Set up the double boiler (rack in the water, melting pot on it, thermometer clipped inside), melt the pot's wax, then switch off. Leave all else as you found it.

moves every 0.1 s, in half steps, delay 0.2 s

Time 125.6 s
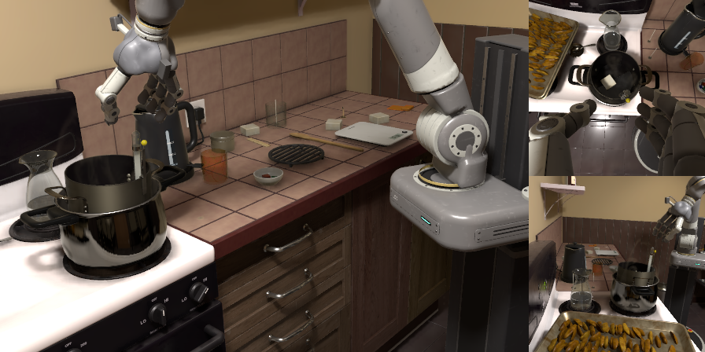C522 R433578539465587535571500570069t500453676i530545678m500546678r470545678e550517546

hold
hold
hold
hold
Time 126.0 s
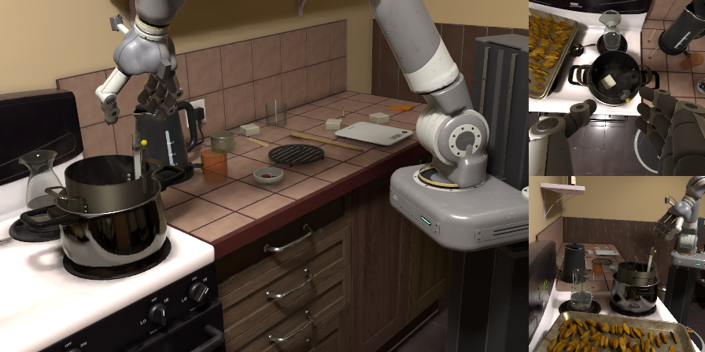C522 R433578539465587535571500570069t500453676i530545678m500546678r470545678e550517546

hold
hold
hold
hold
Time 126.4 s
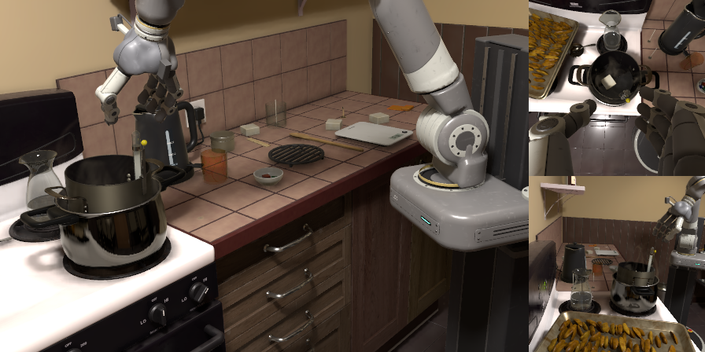C522 R433578539465587535571500570069t500453676i530545678m500546678r470545678e550517546

hold
hold
hold
hold
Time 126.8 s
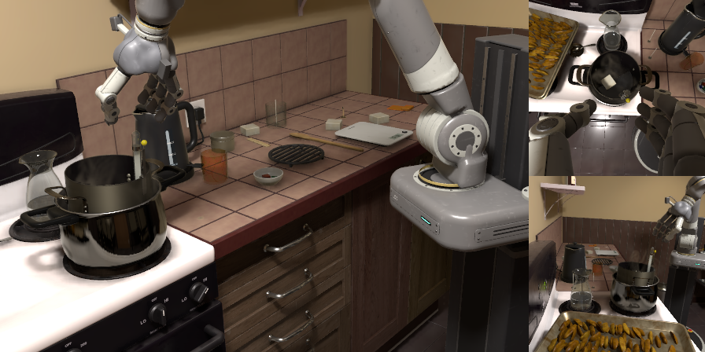C522 R433578539465587535571500570069t500453676i530545678m500546678r470545678e550517546

hold
hold
hold
hold
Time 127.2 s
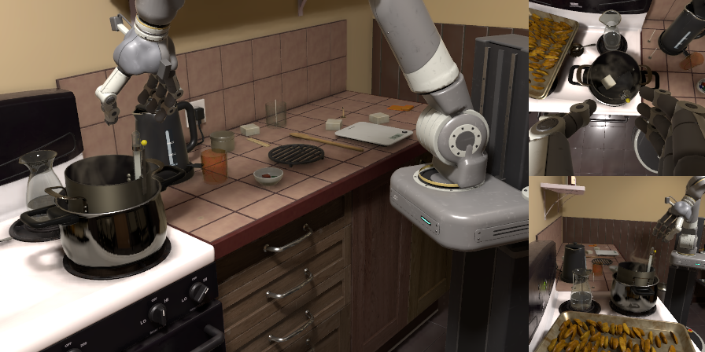C522 R433578539465587535571500570069t500453676i530545678m500546678r470545678e550517546

hold
hold
hold
hold
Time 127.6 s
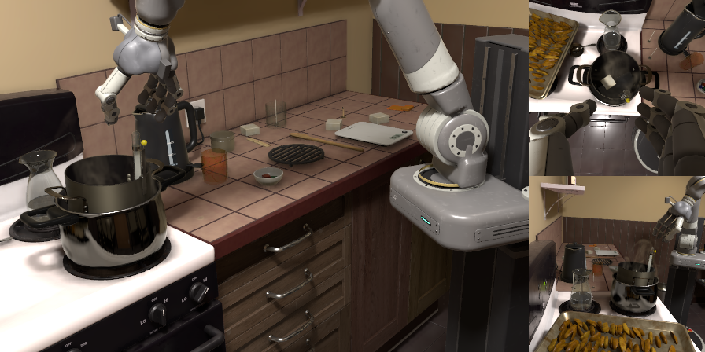C522 R433578539465587535571500570069t500453676i530545678m500546678r470545678e550517546

hold
hold
hold
hold
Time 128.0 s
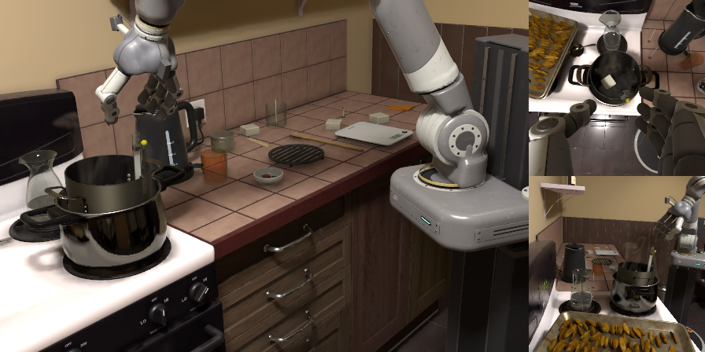C522 R433578539465587535571500570069t500453676i530545678m500546678r470545678e550517546

hold
hold
hold
hold
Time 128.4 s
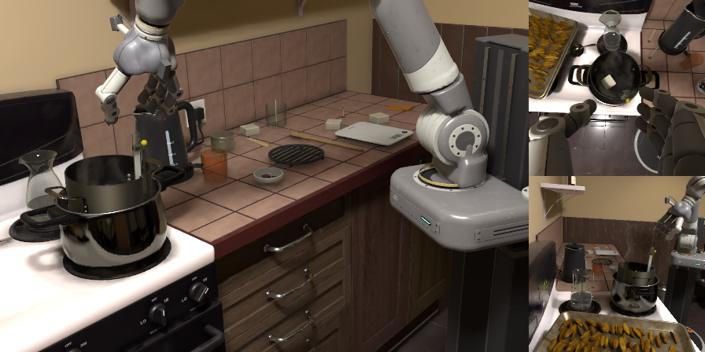C522 R433578539465587535571500570069t500453676i530545678m500546678r470545678e550517546

hold
hold
hold
hold
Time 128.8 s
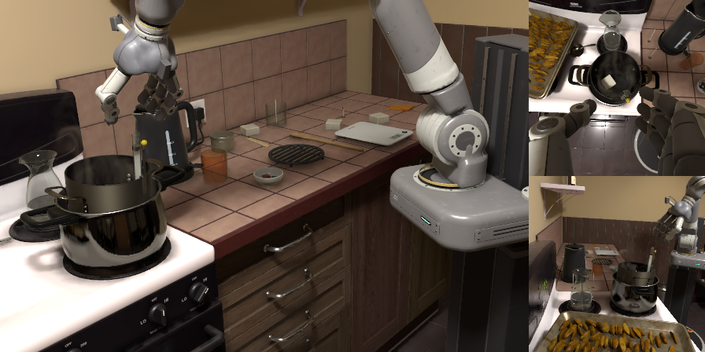C522 R433578539465587535571500570069t500453676i530545678m500546678r470545678e550517546

hold
hold
hold
hold
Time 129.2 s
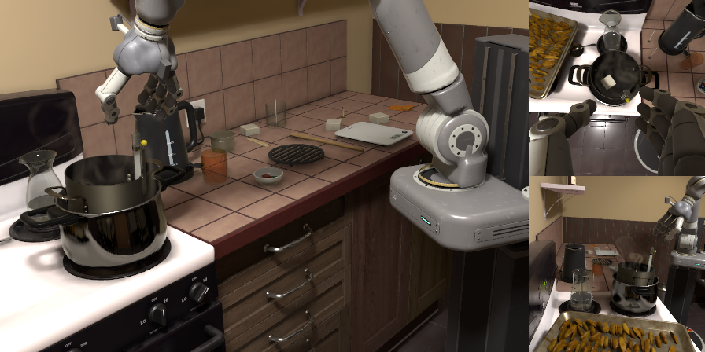C522 R433578539465587535571500570069t500453676i530545678m500546678r470545678e550517546

hold
hold
hold
hold
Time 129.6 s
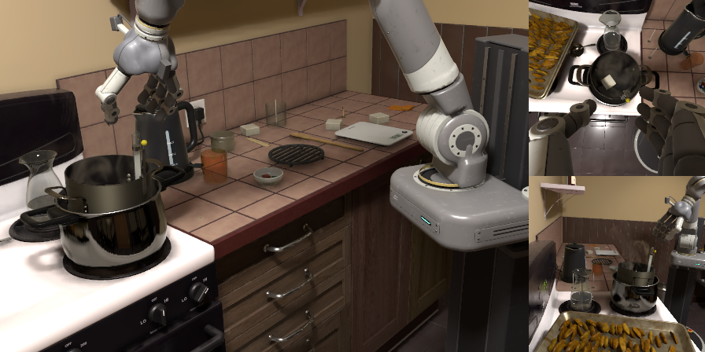C522 R433578539465587535571500570069t500453676i530545678m500546678r470545678e550517546

hold
hold
hold
hold
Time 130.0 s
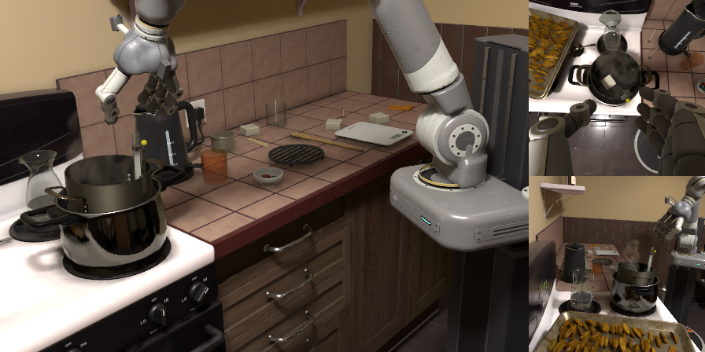C522 R433578539465587535571500570069t500453676i530545678m500546678r470545678e550517546

hold
hold
hold
hold
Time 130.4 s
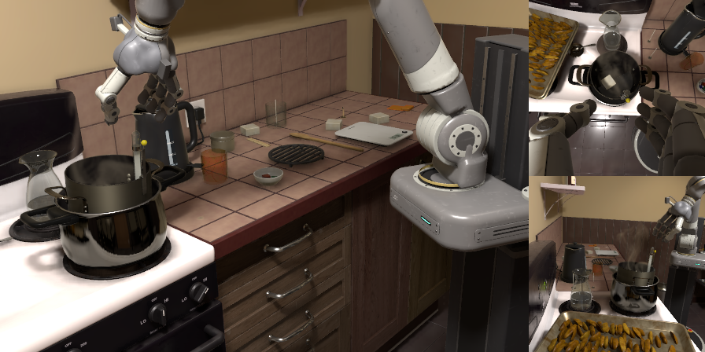C522 R433578539465587535571500570069t500453676i530545678m500546678r470545678e550517546

hold
hold
hold
hold
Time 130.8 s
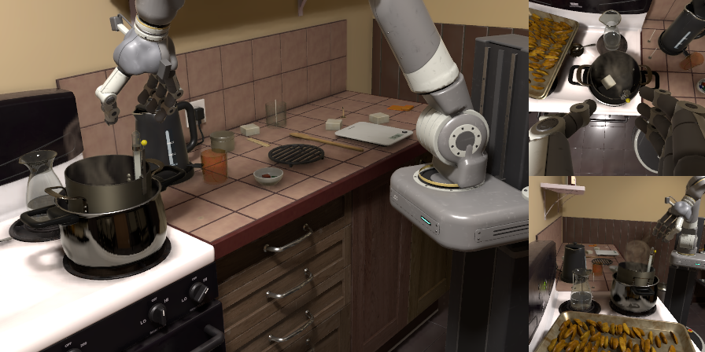C522 R433578539465587535571500570069t500453676i530545678m500546678r470545678e550517546

hold
hold
hold
hold
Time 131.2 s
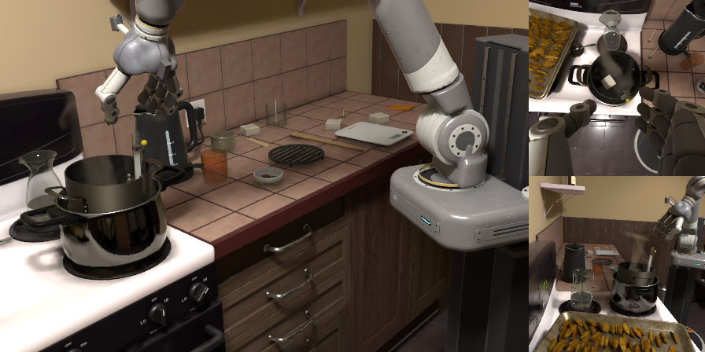C522 R433578539465587535571500570069t500453676i530545678m500546678r470545678e550517546

hold
hold
hold
hold
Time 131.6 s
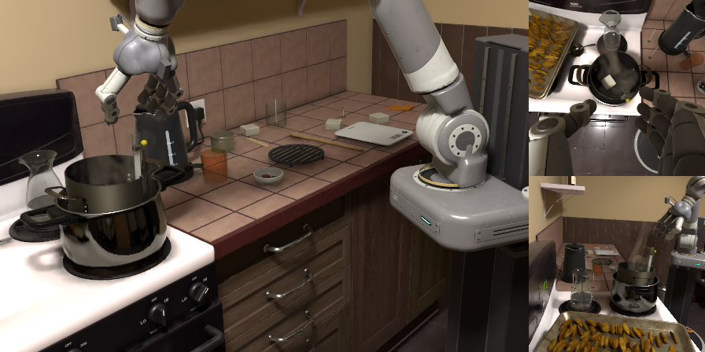C522 R433578539465587535571500570069t500453676i530545678m500546678r470545678e550517546

hold
hold
hold
hold
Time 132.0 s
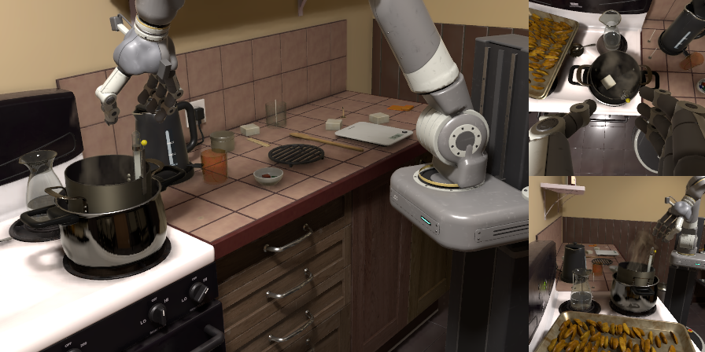C522 R433578539465587535571500570069t500453676i530545678m500546678r470545678e550517546

hold
hold
hold
hold
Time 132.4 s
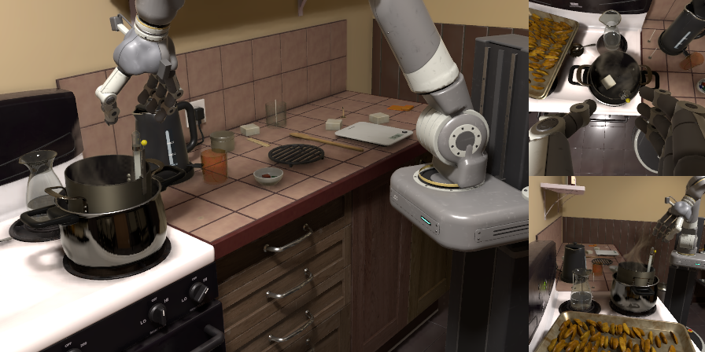C522 R433578539465587535571500570069t500453676i530545678m500546678r470545678e550517546

hold
hold
hold
hold
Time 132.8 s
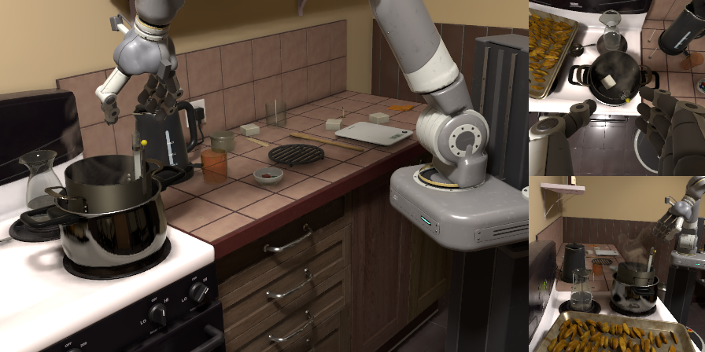C522 R433578539465587535571500570069t500453676i530545678m500546678r470545678e550517546

hold
hold
hold
hold
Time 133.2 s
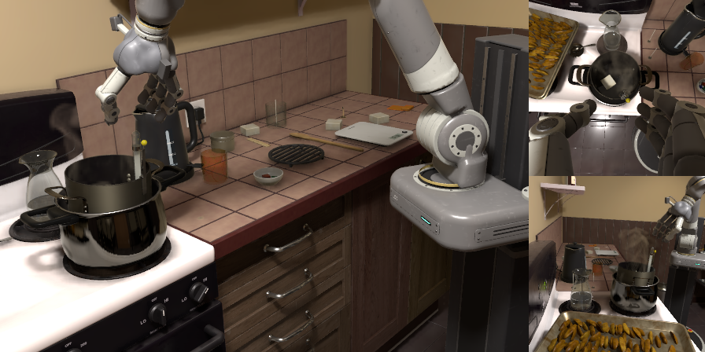C522 R433578539465587535571500570069t500453676i530545678m500546678r470545678e550517546

hold
hold
hold
hold
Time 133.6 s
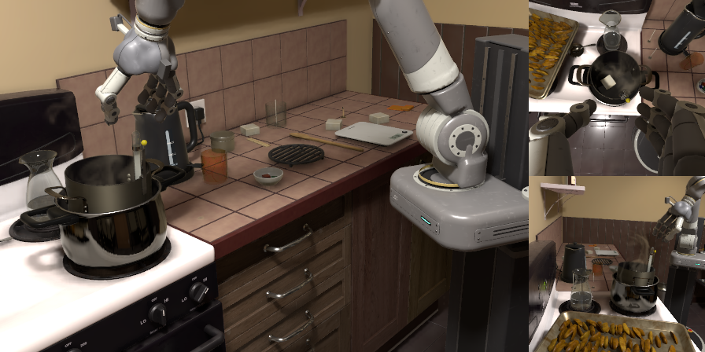C522 R433578539465587535571500570069t500453676i530545678m500546678r470545678e550517546

hold
hold
hold
hold
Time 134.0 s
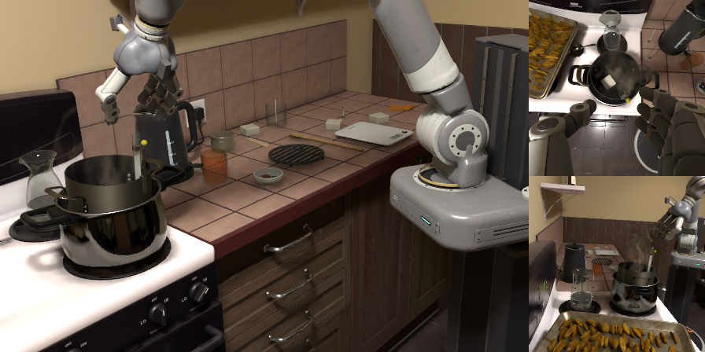C522 R433578539465587535571500570069t500453676i530545678m500546678r470545678e550517546

hold
hold
hold
hold
